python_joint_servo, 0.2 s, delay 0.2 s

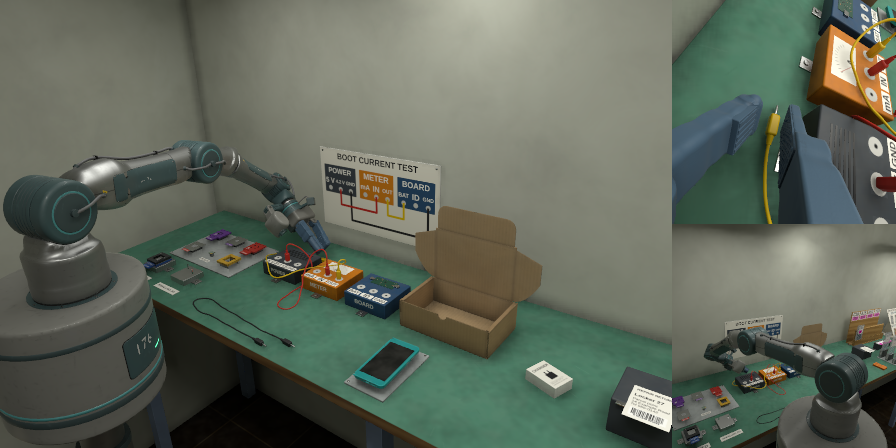R joints -69 87 37 -49 81 -66, 451 570 903, 61 -49 -63, -51 -84 18, 22. Torso joints 334. Base. Camera 710 -890 1606, -13 91 -39, 99 11 -6
arm.servo_j([-1.198, 1.521, 0.650, -0.853, 1.410, -1.144])
arm.gripper.move(0.022)
torso.move(0.334)
base.move(0.000, 0.000, 0.000)

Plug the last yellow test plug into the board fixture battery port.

arm.servo_j([-1.189, 1.518, 0.700, -0.869, 1.367, -1.122])
